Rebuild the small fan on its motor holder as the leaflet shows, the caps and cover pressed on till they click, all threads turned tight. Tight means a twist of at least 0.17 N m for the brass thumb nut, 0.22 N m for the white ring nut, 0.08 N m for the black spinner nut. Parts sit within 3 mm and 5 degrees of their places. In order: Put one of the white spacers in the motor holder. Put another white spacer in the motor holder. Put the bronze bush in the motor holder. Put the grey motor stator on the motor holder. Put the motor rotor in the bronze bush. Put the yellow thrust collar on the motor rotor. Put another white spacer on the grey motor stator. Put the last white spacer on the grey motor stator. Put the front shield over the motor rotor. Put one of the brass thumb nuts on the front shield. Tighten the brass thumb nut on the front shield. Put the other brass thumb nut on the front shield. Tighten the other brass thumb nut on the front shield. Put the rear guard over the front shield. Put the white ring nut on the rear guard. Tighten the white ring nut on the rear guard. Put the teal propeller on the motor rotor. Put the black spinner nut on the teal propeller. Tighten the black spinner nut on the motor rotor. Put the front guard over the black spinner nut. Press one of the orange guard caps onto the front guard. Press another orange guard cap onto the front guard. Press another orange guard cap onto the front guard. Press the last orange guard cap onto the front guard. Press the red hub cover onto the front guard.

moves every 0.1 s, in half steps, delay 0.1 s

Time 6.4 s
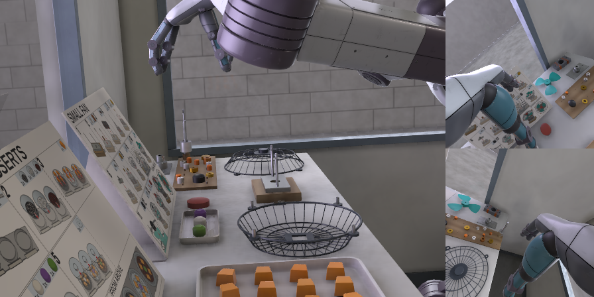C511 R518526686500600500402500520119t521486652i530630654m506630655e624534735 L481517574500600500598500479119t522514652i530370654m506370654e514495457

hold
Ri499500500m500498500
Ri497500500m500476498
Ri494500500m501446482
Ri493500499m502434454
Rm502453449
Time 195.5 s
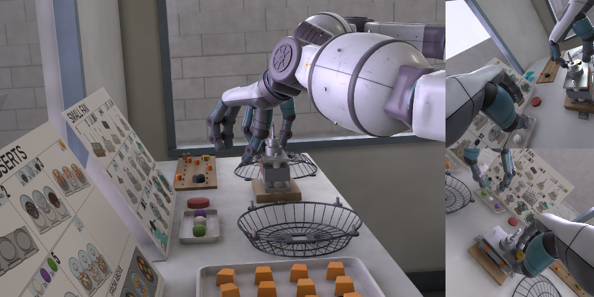C511 R525565593500600501405500468028t521534654i530583654m506582654e597510708 L503558540476594524566534433040t522472653i530412654m506412654e589529410

Ri500499501
hold
hold
Rt500503500i499498500m500497500
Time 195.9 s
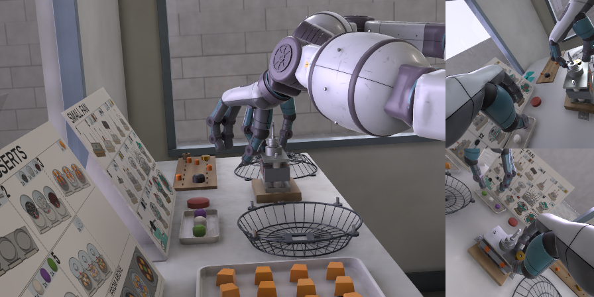C511 R525565593500600500405500467028t521534653i530581655m506582654e598509708 L503558540476594524566534433040t522472653i530412654m506412654e590528410

Ri500495500m500495500
Rt500503501i500494500m500495500
Rt500503501i500494500m500495500
Rt500504500i500494500m500495500
Rt500500499i500494500m500495500
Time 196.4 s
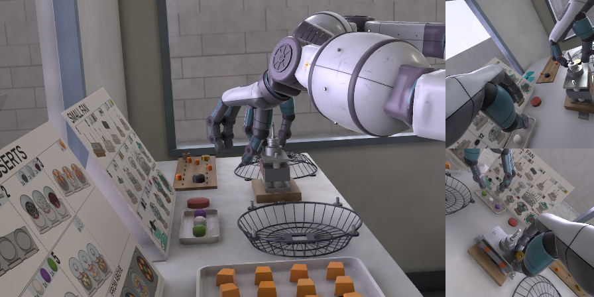C511 R525565593500600500405500467019t522537654i530576655m506576655e598509708 L503558541476594524566534433040t522472653i530412654m506412654e589528410

Rt500507498i500495498m500498499
Rt501518494i499489495m500496497
Rt503529490i499483493m500493496
Rt503530489i499482493m500491496
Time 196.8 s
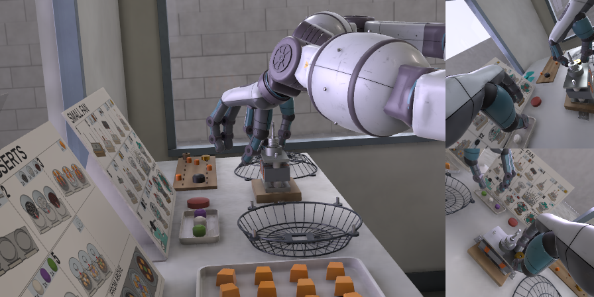C511 R525565593500600500405500467015t522539653i530574654m506575654e598509708 L503558540476594524566534433040t522472653i530412654m506412654e590528410

hold
Rt501527490
Rt500526490m501490496
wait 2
R497502505500520500500
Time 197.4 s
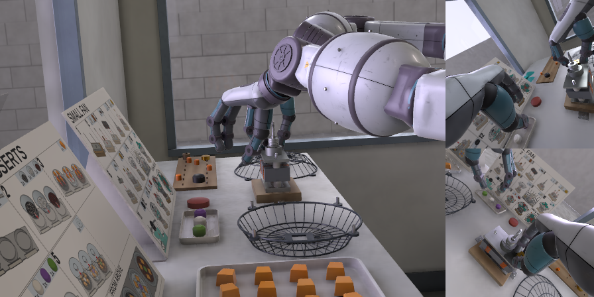C511 R525565593500600500406500467011t524542652i530571654m505575654e597509708 L503558540476594524566534433040t522472653i530412654m506412654e590528410

R497502505500540500500
R497502505500560500500e460490468
R495502507502572500500
R495502509502580500500t501526490m501487494
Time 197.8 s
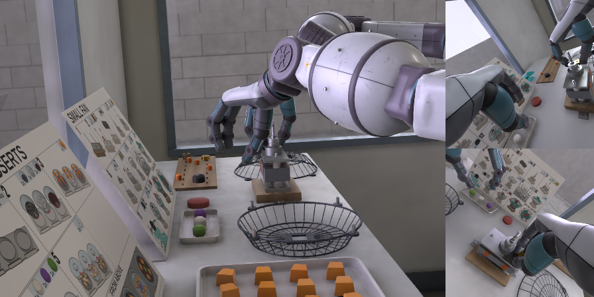C511 R525565592500600499400500495011t521542652i530570653m505577655e591508703 L503558540476594524566534433040t522472653i530412654m506412654e589529410

R498502511502578500500e440488445
R500502510502570500500e446484448
R500500510504558499500t507527491i499487495
R500500512504536499500
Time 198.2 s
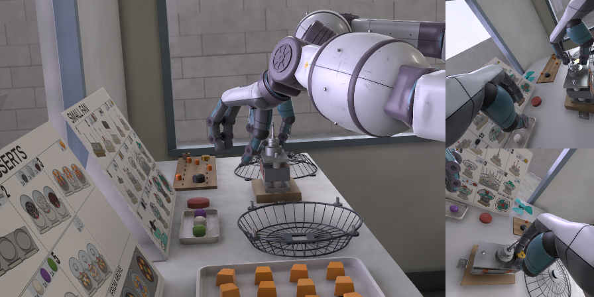C511 R524565592500600499409500542011t516541652i530568653m505577654e580506692 L503558540476594524566534433040t522472653i530412654m506412654e590528410

hold
R504500513t502526490i499488495m502487496
Rt502527490
hold
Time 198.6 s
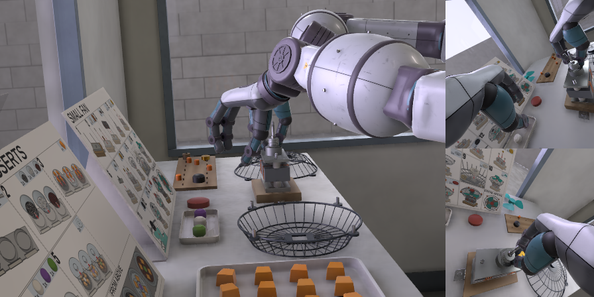C511 R524565592500600500414500551008t522544652i530566652m506577655e578506690 L503558540476594525566534433040t522472653i530412654m506412654e590528410

Rt501514496i499494498m500493498
Rt499500500i499500500m499500500
Rt500499500i500501500
Rm500501499
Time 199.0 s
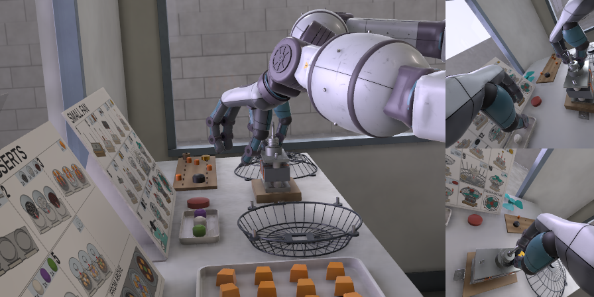C511 R524565592500600500414500551010t523542653i530567653m505578655e578506690 L503558540476594525566534433040t522472653i530412654m506412654e590528410

Rt499500499i500500499
Rt499500499i499500499m500502499
Rt498496499i499504499m500505500
Rt498493500i499511500m500505500
Rt497492500i499514501
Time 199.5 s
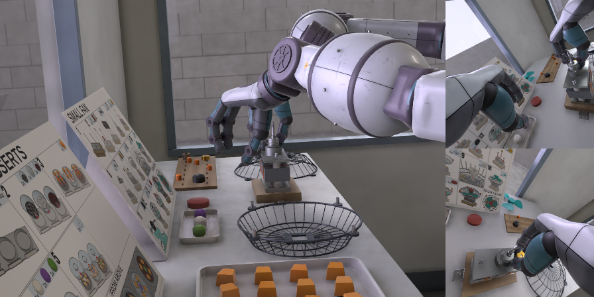C511 R524565593500600500414500551018t523539652i531572653m505582654e578506691 L503558540476594525566534433040t522472653i530412654m506412654e589528410

Rt498493501i498512501m501500500
Rt498495501i499504501
Ri500499501
Rt499498501
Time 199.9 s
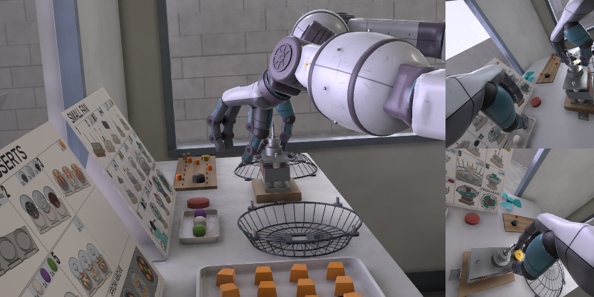C511 R525565594500600500415500552032t520532653i529585654m506583654e579506691 L503558541476594524566534433040t522472653i530412654m506412654e589528410

Rt500499501
Rt501500501i500499500
R500502500500498500500
R500502500500484500500t501500500
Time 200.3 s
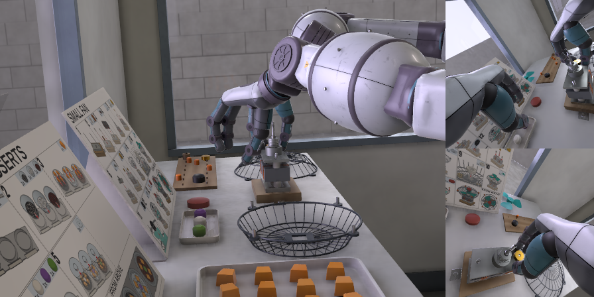C511 R524565594500600500414500552030t520532654i530582654m506583654e579506691 L503558541476594524566534433040t522472653i530412654m506412654e590528410

R500504500500466500500t501500500
R502504500500448500500t501500500
R502504500500436500500t500501500e554504554
R502504500498432500500
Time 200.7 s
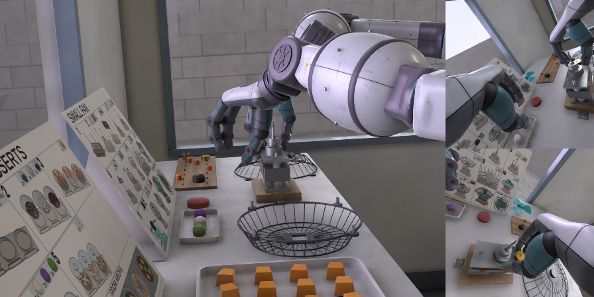C511 R525565594501600501404500528029t522533653i530582654m506583654e583507696 L503558540476594524566534433040t522472653i530412654m506412654e590528410

R502504502498432500500
R502504500498432500500
R500504500498436500500e549508538
R500504500498448498500
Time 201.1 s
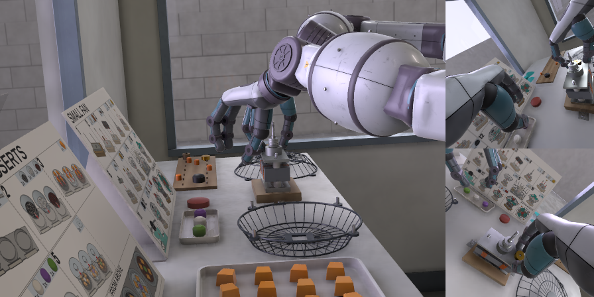C511 R525565594500600501403500478029t522533654i530582654m506583654e596509707 L503558541476594524566534433040t522472653i530412654m506412654e589529410

R502502500498460498500
R502502498498476500500
hold
hold
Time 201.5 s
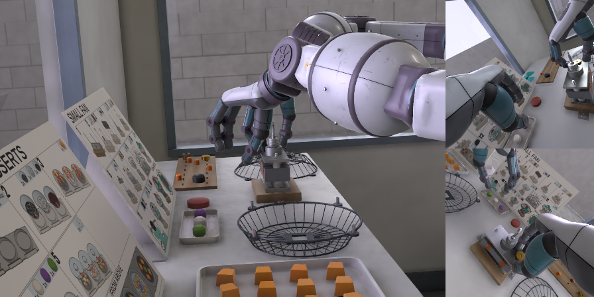C511 R525565593499600500408500460029t522533654i530582654m506583654e599509709 L503558541476594524566534433040t522472653i530412654m506412654e590528410

Rt500501500
hold
Rt500505499i500497500m500497500
Rt500506499i500496500m500496500
Rt500506500i500495500m500496500
Rt500499500i500495500m500496500
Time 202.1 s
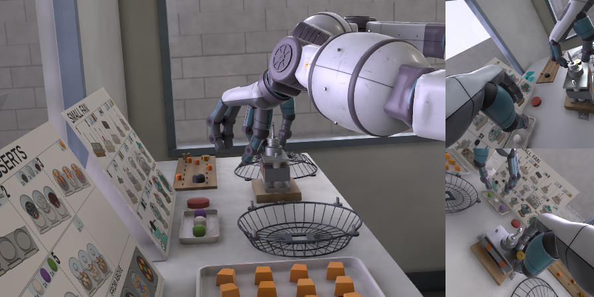C511 R525565593500600500408500460022t521537653i530578654m506579654e599510709 L503558541476594524566534433040t522472653i530412654m506412654e589528410

Ri500495500m500496500
R498504500i500498500m499496500
Ri500501500m499496500
Rm500496500
